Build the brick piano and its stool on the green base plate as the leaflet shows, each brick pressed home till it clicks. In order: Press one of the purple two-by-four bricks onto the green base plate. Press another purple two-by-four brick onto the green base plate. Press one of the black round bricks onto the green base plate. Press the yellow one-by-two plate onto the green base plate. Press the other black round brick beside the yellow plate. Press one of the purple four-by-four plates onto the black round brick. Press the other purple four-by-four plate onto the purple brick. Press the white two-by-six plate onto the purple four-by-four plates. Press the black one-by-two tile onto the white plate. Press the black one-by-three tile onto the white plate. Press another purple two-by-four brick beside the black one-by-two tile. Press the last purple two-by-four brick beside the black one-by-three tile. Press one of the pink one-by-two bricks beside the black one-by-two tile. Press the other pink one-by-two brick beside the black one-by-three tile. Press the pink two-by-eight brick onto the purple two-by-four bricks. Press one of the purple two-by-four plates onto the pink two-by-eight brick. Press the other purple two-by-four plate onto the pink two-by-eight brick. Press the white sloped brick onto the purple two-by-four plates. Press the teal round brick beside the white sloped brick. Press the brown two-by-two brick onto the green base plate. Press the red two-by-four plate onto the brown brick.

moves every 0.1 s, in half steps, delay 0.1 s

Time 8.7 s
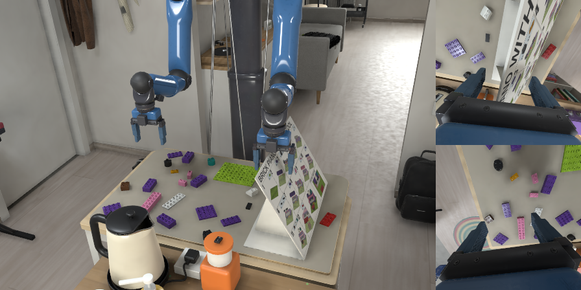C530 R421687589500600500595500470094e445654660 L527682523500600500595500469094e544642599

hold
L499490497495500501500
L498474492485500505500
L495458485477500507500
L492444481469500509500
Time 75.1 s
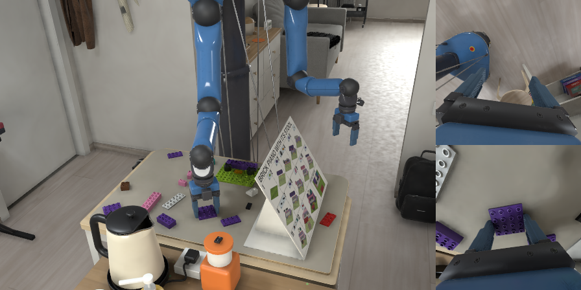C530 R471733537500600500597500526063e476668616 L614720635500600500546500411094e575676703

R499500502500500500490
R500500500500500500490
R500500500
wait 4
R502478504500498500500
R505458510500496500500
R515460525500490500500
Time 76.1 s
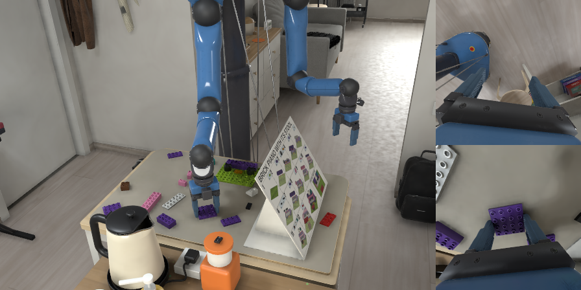C530 R471731537500600500596500527063e476669617 L614720635500600500546500411094e575676703

R528474543500482500500
R542484565500472500500
R555490587502464501500
R562494598502460501500
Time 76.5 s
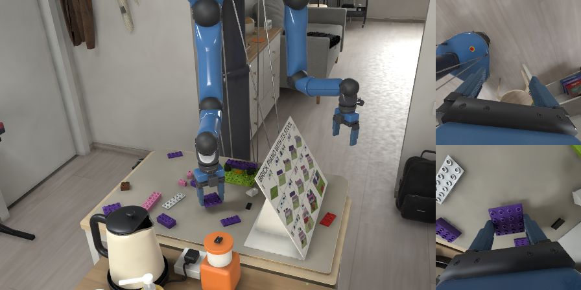C530 R477724546500600499592500539063e478672626 L614720635500600500546500411094e575676703

R566494603501458498500
R567494606501456498500
R567494606501456498500
R568494604501456498500
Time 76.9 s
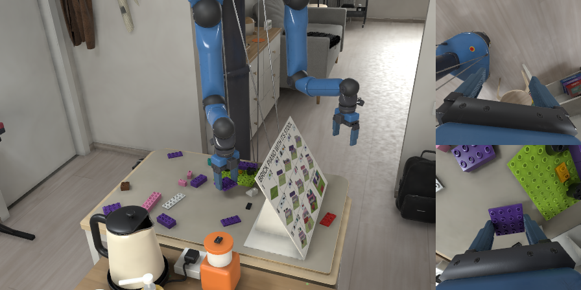C530 R491723568500600499575501566063e480676646 L614720635500600500546500411094e575676703

R566496603503456499500
R562498598502458501500
R555502587501464498500
R542508563501472498500
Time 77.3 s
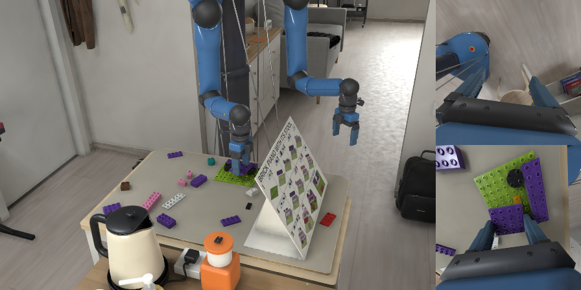C530 R506721590499600500550501587063e475676663 L614720635500600500546500411094e575676703

R526512539501482498500
R512510519
hold
hold
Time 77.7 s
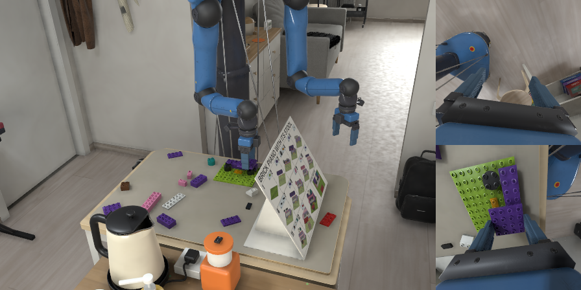C530 R512723600500600500537500593063e470675668 L614720635500600500546499411094e575676703

hold
hold
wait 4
R503504499
R503508499
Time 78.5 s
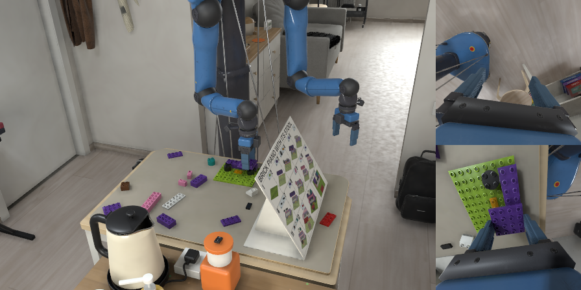C530 R512723600500600500537500593063e471675668 L614720635500600500546500411094e575676703

R500508500500498500500
R500508500
R500516500
R500526500
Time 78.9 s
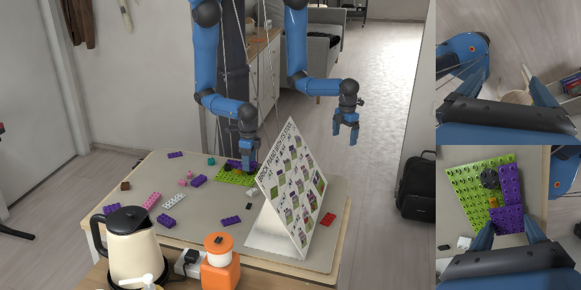C530 R512725600500600500536500593063e471675668 L614720635500600500546500411094e575676703

R500532500
R500536500
R500534500
hold
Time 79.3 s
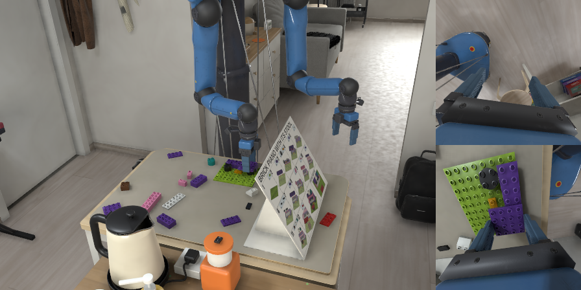C530 R512726600500600499536501593063e471675667 L614720635500600499546499411094e575676703

R500502496500500500500
hold
hold
hold
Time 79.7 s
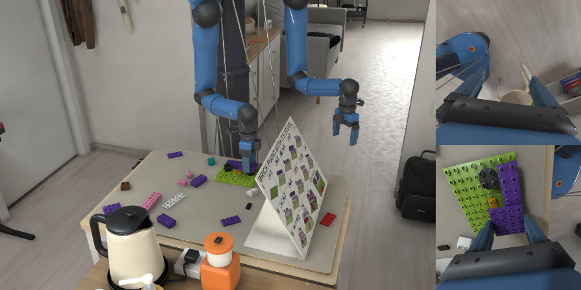C530 R513727599500600499536501593063e470675668 L614720634500600500546500411094e575677703

hold
R499502502502500501510
R500502500502500501506
hold
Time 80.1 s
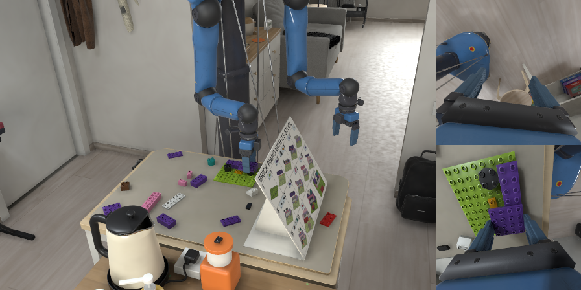C530 R513727599500600499536501593063e471675667 L614720635500600500546499411094e575676703

hold
hold
R500500500500500500500
hold
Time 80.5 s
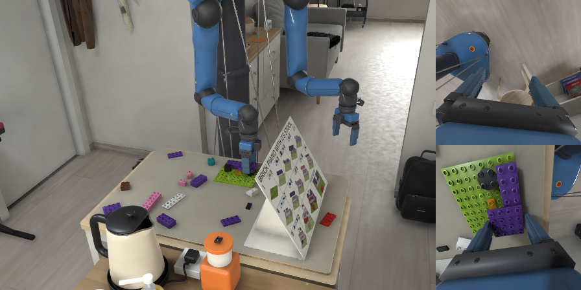C530 R512727599500600499536501593069e471675667 L614720635500600500546500411094e575676703

hold
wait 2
R498478499
R492460498500502500509
R476466490500504500500
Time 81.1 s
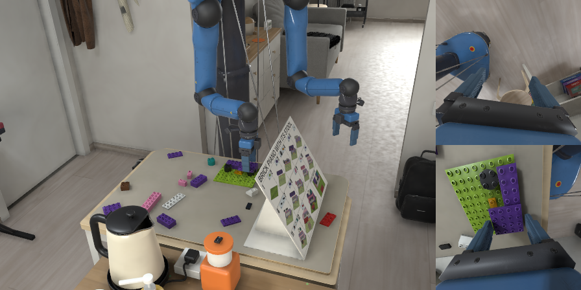C530 R512724599500600499536501593069e471675667 L614720635500600500546500411094e575676703

R455482482500508500500
R425494469500514500500
R401502459502518501500
R385504454502520501500
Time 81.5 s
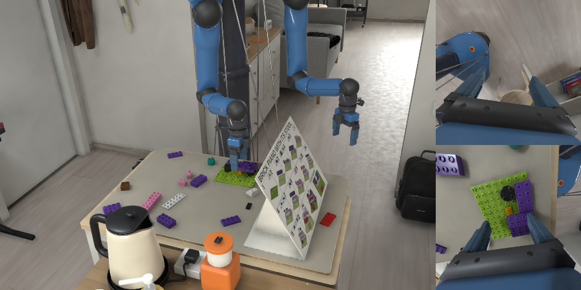C530 R500720594501600499544500590078e473675669 L614720635500600500546499411094e575676703

R380504451499522502500
R378506450499522502500
R378506450499522502500
R378504450501522503500
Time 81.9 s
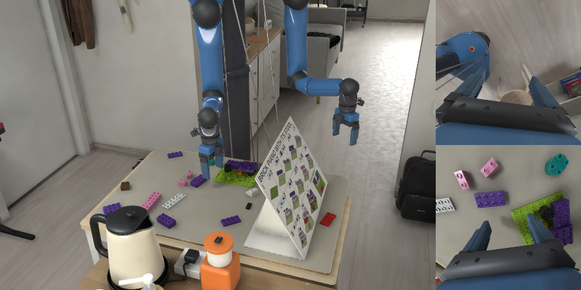C530 R474721583501600500558499582078e479676664 L614720635500600500546499411094e575676703

R378504450501522503500
R378504450499522502500
R378504450499522502500
R378504450501522503500
